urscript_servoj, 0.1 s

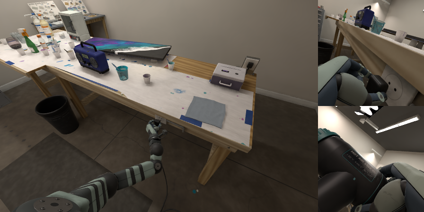R joints 128 120 89 117 60 -69 -95, 272 -337 1102, 10 75 -66, 48 55 69, 59, tips 13 5 104, 19 82 106, 3 72 105, -12 68 104. L joints 25 14 122 72 -68 34 -83, 619 197 780, 94 -17 -31, -21 -97 -12, 18, tips 13 -18 104, 12 -60 105, 5 -38 53, -9 -36 47. Torso joints 688. Base. Head 18 44. Camera 131 22 1425, 68 22 -70, 31 -95 0
servoj([2.2285, 2.0863, 1.5549, 2.0428, 1.0501, -1.1965, -1.6567]) # right
rq_move(67) # right
set_thumb([0.013, 0.005, 0.104]) # right
set_index([0.019, 0.082, 0.106]) # right
set_middle([0.003, 0.072, 0.105]) # right
set_ring([-0.012, 0.068, 0.104]) # right
servoj([0.4395, 0.2506, 2.1324, 1.2600, -1.1870, 0.5930, -1.4404]) # left
rq_move(197) # left
set_thumb([0.013, -0.018, 0.104]) # left
set_index([0.012, -0.060, 0.105]) # left
set_middle([0.005, -0.038, 0.053]) # left
set_ring([-0.009, -0.036, 0.047]) # left
set_torso([0.688])
set_base([0.000, 0.000, 0.0000])
set_head([0.3142, 0.7688])

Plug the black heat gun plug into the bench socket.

servoj([2.2235, 2.0794, 1.5673, 2.0407, 1.0595, -1.1969, -1.6518]) # right
rq_move(116) # right
set_thumb([0.018, 0.056, 0.086]) # right
set_index([0.016, 0.058, 0.108]) # right
set_middle([0.004, 0.059, 0.102]) # right
set_ring([-0.011, 0.060, 0.103]) # right
servoj([0.4391, 0.2512, 2.1315, 1.2594, -1.1881, 0.5913, -1.4405]) # left
rq_move(244) # left
set_thumb([0.014, -0.048, 0.092]) # left
set_index([0.017, -0.029, 0.093]) # left
set_ring([-0.009, -0.036, 0.048]) # left
set_base([0.000, 0.000, 0.0002])
